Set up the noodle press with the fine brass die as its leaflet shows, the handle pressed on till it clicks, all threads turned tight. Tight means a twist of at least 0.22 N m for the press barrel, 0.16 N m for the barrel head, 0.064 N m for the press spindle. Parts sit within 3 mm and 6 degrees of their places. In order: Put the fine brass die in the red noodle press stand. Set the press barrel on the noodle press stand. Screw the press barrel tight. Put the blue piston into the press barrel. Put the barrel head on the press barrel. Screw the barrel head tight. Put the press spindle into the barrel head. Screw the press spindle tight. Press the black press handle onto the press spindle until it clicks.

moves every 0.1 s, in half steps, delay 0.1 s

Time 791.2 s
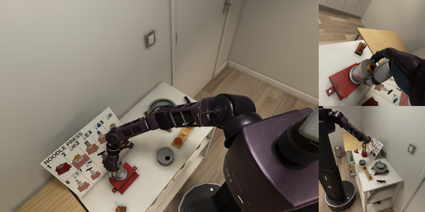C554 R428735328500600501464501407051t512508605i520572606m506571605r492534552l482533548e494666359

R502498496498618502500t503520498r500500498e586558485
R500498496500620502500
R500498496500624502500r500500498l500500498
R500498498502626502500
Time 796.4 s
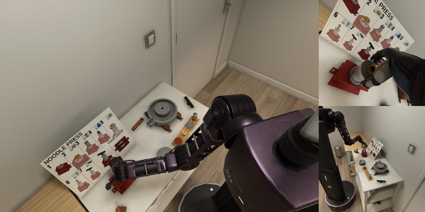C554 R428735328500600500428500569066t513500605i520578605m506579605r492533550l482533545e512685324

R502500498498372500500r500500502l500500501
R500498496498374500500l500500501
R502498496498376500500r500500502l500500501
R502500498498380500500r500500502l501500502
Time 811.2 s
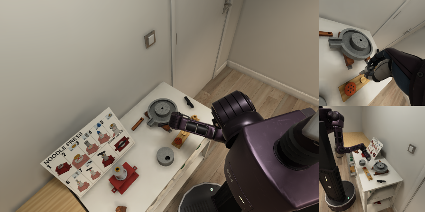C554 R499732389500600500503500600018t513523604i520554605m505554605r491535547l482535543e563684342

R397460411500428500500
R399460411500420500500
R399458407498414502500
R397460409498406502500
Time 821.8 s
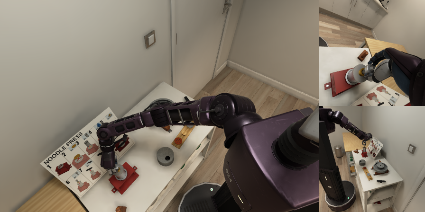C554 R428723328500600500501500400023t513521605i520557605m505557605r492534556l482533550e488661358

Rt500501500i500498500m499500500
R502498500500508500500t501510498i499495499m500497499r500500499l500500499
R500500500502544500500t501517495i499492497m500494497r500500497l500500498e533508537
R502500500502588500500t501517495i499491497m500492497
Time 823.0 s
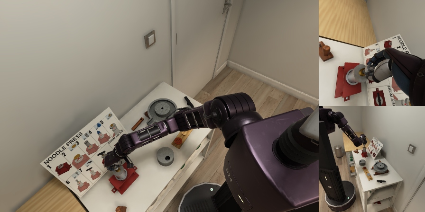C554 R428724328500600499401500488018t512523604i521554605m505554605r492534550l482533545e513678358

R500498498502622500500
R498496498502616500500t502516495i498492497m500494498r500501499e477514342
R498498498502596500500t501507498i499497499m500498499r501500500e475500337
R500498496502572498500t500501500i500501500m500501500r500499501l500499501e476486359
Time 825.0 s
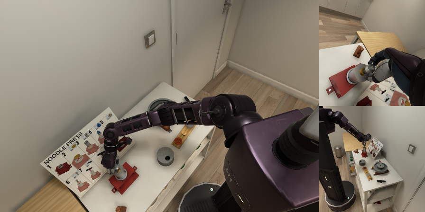C554 R428724328500600501483501401024t512521604i520558605m505557606r492534556l482533549e493664360

Rt500499500i500497500
Rt501506498m500496498r500500499l501500500
Rt501514496i499494498m500492498r500500498l501500498
Rr500500497
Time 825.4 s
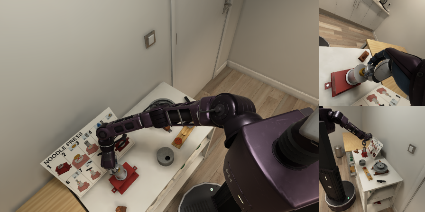C554 R428724328500600500502500400022t512521604i520556606m505556605r492534555l482533549e487661357

Rt501513497i499493498m500492498
R502496498t501514496r500500498l500500498
Rr500500498
Rm500492497r500500498l500500498
Rt501515496r500500498l500500498
Rr499500498
Ri499493498r499500498l500501498
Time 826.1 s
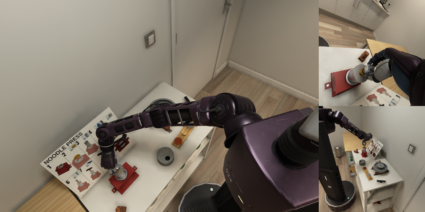C554 R428724328500600500502500400019t513523604i520555605m505554605r492533550l482533545e487661357

R502496500500518500500t501516495m500491496r500501498e512500521
R502498500502560500500
R504500500502598500500t502517494i498492497r500501499l500501499
R504500500500616502500t502518494i498491497m499490496r500501499
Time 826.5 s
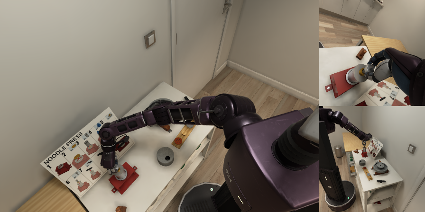C554 R428724328501600501479501402019t513523604i520555605m506554605r492534548l482534543e490662360

R504498496498618502500e580534531
R502498494498620502500t501517495r500501499e577556492
R502498496500624502500
R502498498500626502500
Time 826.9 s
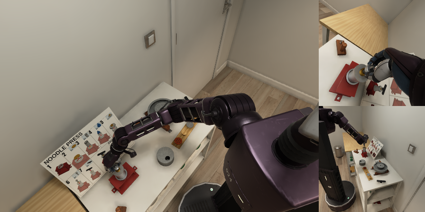C554 R428724328501600500416501445019t512523604i520555605m505554605r492535547l482535543e506669367

R500498498500628502500
R500498498502628500500
R502498498502626500500
R500498498502622500500
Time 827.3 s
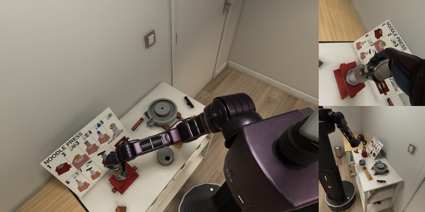C554 R428724328501600499403501525019t512523604i520554605m505554605r492535547l482535543e514682349

R500496500502616502500t501513496i499494498m500493497e475506337
R500496500502594500500t500504499i500498499m500498499e473492339
R504498496502562498500t500500499i500503500m500502500e478484376
R504498496504518498500t501498500i500505500m500504500
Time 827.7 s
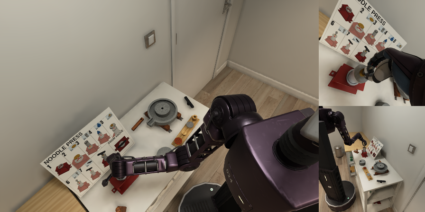C554 R428724328499600499442501581020t511521604i520554605m505554605r492535547l482535543e511684321

R504498498504476498500t501496500i500506501m500506500e512506519
R504500500502430500500t501495501i500506501m500507500r500498502l500499501
R502500500500400500500t500497500m500505500r500499505l500498504e542520602
R502500498500382500500i500502500r500499504l500499503e533506639
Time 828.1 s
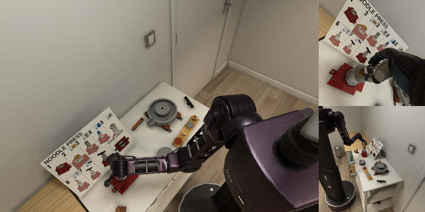C554 R428724328500600500425500566032t512517605i520561606m505561605r492534548l482535543e512685320

R502500498500378500500l500500504
R504500498498376500500r500501503l501499503
R502500496498376500500m501500500l501499503
R502500496498376498500r500500503
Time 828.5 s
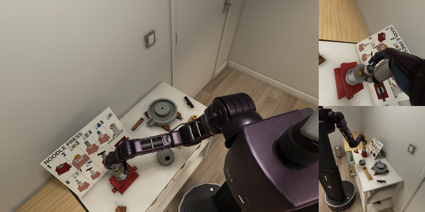C554 R428724328500600501400500492033t512517604i520562605m505563605r492534553l482533548e516683346

R502498498498378498500l500500501
R502498502498380500500l500500501
R500498502498380500500t500505500i500494500m500495500r500500501
R498498500498378500500
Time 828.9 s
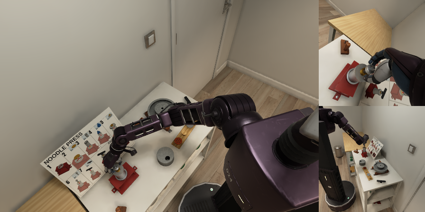C554 R428725328500600501436501423033t512517604i520562605m506562605r492534555l482533550e506671364

R498494496496388500500i500494500m500495500
R500494494496426500500t500504500i500499500m500495500e437466467
Rt500504500m500495500
Rt500499500m500495500
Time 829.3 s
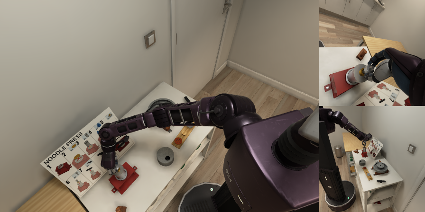C554 R428725327500600500493500400022t512521605i520557606m506556605r492534555l482533550e491663358

Rt500502499i500498499m500499499
Rt501509498i499494499m499495498r500500499l500500499
Rt502517496i499491498m499492497r500500497l500500498
Rt501514496i499493498m500493497l501500498
R502500500i499493498m500493497l501500498
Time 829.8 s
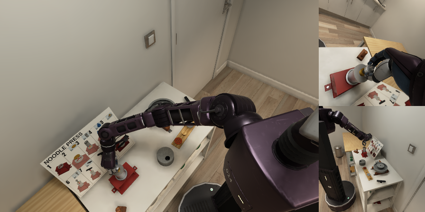C554 R428724328500600500494500400019t513522604i520555605m505554605r492534554l482533549e490662358

Rr499500498l501500498
Rr499500498l500500498
Rt501513497r500500498l500500498
hold
Rr500500498l500500498
R502500498500528500500
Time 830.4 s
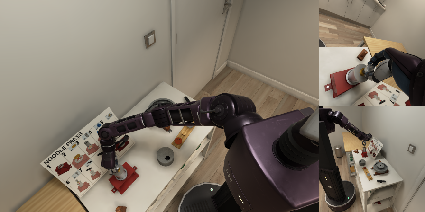C554 R428724328500600500494500400019t513523604i520555605m505554605r492534550l482533546e489662358

R502502500502572500500
R504502500502606500500t501514496r500501498l500501499
R504502500500618500500t501516495i499492498m500492497
R504502498498618502500t502519494i499490497m500490496
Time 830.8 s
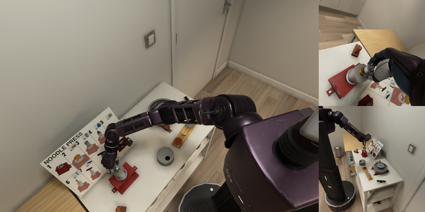C554 R428725328501600501457501410019t512523604i520555605m505554605r492534548l482533544e498666364

R502502496498620502500t502518494r500501499l500501499e568554478
R502502496500622502500i498490497
R502502498500624502500t503518494
R500502498502624500500
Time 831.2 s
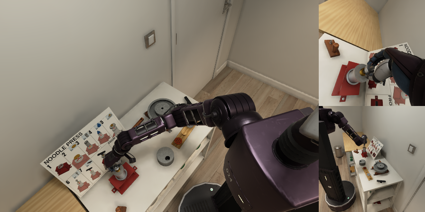C554 R428725328501600500403500476018t511524604i520554605m506555605r492535547l482535543e513678357

R500502498502626500500
R500500498502620500500
R500500500502614500500
R500500500502604500500t503513496i499493498m499493497e470498353
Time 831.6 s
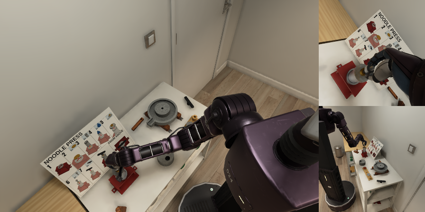C554 R428725328500600499411501545018t511523604i520554605m506555605r492536547l482535543e514684339

R500500500502584500500t501504499i500498499m500498499e472486355
R502500496502558500500t499500500i500503500m500503500e477480386
R502500496504518500500t500498500i500505500m501504500
R502500498502476500500t501496500i500506500m500506500e515508517
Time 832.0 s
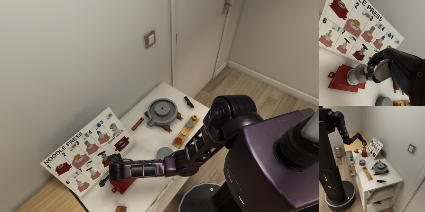C554 R428725328500600499449501586021t511521604i520554605m506555605r492536547l482535543e509683314

R504500500502430500500t502495500i500506500m500507500r500498502l501498502
R504498500500396500500t501497500m499505500r500499505l500499504e548524600
R502498500500378500500m500502500r500499504e538512642
R502498498500372500500l500500502
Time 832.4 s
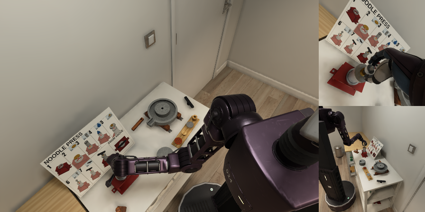C554 R428726328500600500422500563032t512517604i520561605m506563605r492534549l482533545e514686322

R502500498500374500500t501500500m500499500r500501503l500500503
R502498496498374500500r500500503
R502498496498372500500r500500503
R502498498498374500500
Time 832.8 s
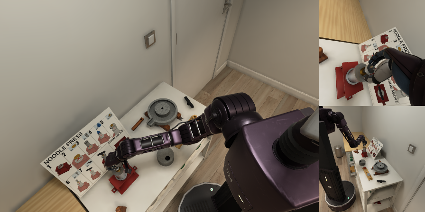C554 R428726327500600501403501474033t513517604i520562605m506562605r492534554l482533549e513679356

R500498502498376500500r500500501l501499501
R498496502496374498500t500504500i500496500m500495500
R498496500496374498500
R498494496496382500500t500504500i500496500m500495500
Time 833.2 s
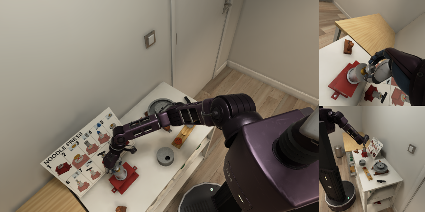C554 R428726328500600502444502417031t513517604i520561605m505561605r492534555l482533550e502669363

R500494496498424502500t500504500i500496500m500498500e433464464
Rm500501500
R504496500500494500500t500499500i500496500
Rt500501500i499500500m500499500
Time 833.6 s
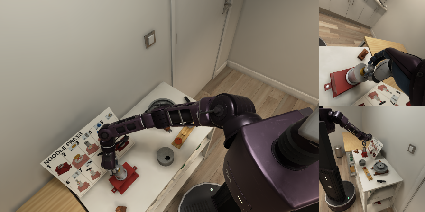C554 R428726328500600500496500400023t513521604i520556605m505557605r492534555l482532550e489662357

Rt500508498i499497499m500495499r500500499
Rt500510498i499496499m500494499r500500497l500500498
R500500498500530500500l501500498
R502500498500574500500t501510497i499495499m499495498l501500498
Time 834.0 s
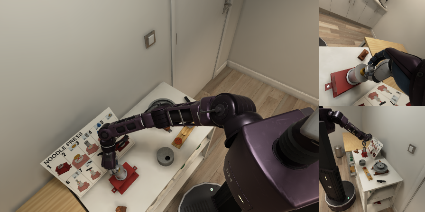C554 R428725328500600500496500400021t513523604i520556605m506556605r492534554l482532549e489662357

R502500500500608500500t501512497m499495498r500500498l501500498
R502500500500618500500t501514496i499494498m500494498r500500498l500500498
R502500498500618500500t501516495i499492497m500492497r500500498l500500498
R502500496500618502500t501516495i499491497r499500498l500500498
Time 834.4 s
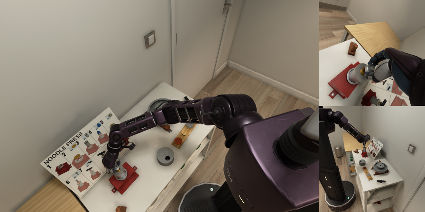C554 R428726328501600501441501419019t513524604i520556605m505556605r492534551l483532546e501667365

R500500496500620504500r499500498e563566445
R500500496500622502500r500501498l500501499
R500500498500626502500l500501499
R500500498502624500500
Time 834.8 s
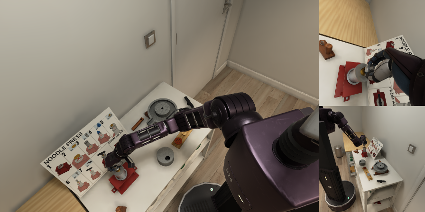C554 R428726328501600499401501484019t512524604i520555605m505555605r492534549l482533544e513678357

R500500498502624500500
R498498500502624500500r499501499l500501499
R498498500502616500500t501509497i499496499m500496498r500501499e463494346
R500498500504590500500t500501500i500499500m500499500r500499500l500500501e464482357
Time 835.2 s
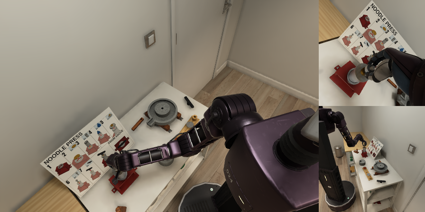C554 R428726328500600498421501561019t513524604i520555605m505555605r492535548l482534544e513685332

R502500498504550498500t500499500i500503500m500503500r500499501l500499501
R502498498504506498500t501498500i500505500m500505500
R502500498502462500500t501497500i500506500m500505500
R502500500500420500500i500503500e543524568
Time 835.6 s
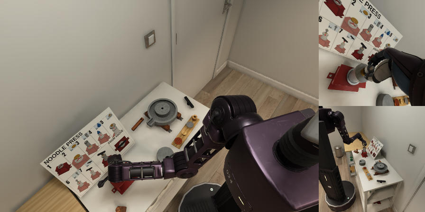C554 R428726328500600500450500587024t512520604i520557605m505557605r492534548l482533544e508683315

R504500498500392500500m500502500e547522610
R504498498500380500500t500498500i500501500m500502500r500500502l501500501e534506645
R502498496500376500500r500500503l500500501
R502498498498376500500i500501501r500499503l500500503
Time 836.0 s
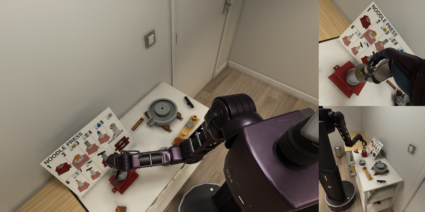C554 R428726328500600501409500542030t513518604i520560605m505561605r492534549l482533544e516686332

R502498496498376500500r500498503l500500503
R502500498498376500500i500501500r500499503
R502498498498378500500l500500502
R500498502498380498500
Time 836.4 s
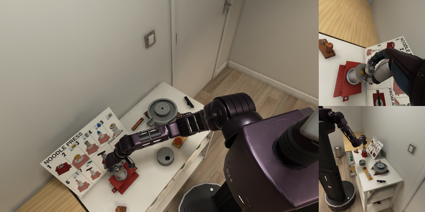C554 R428726327500600501412501453032t513517604i520562605m505562605r492533554l482533548e509674362

R500496502498380498500t500505500i500496500m500496500r500501502l500500502
R498496500496378500500
R500494496496398500500i500496500m500496500
R500494494496438500500t500504500i500496500m500496500
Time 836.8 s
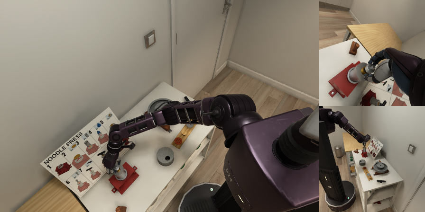C554 R428726328500600501471501404025t513521604i520559605m505559605r492534555l482533550e494665360

Rt500504500i500496500m500496500
Rt500499500i500496500m500496500
Rt500501500i499500500m500501500
R502498498500506500500t500508498i499497499m500498499r500500499l501500499
